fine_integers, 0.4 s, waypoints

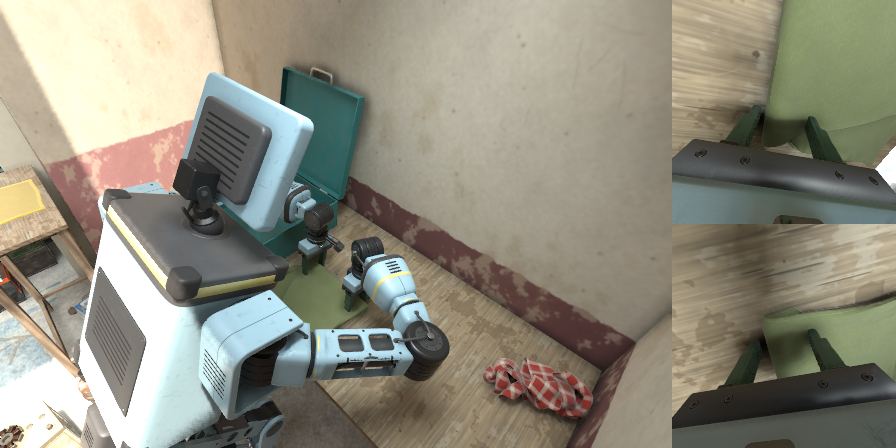R 444 -168 17, -13 0 -99, -99 0 13, 65. L 442 28 18, -14 0 -99, -99 0 14, 63. Base. Camera -77 -587 924, 53 53 -66, 72 -70 2
44432,-16764,1741,21606,-21520,-1406,6522,44162,2815,1765,21435,-21520,-1436,6263,0,0,0

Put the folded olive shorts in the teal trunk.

43706,-16724,1501,21697,-21574,-1527,4274,43499,2794,1598,21460,-21540,-1563,4286,23,9,-1
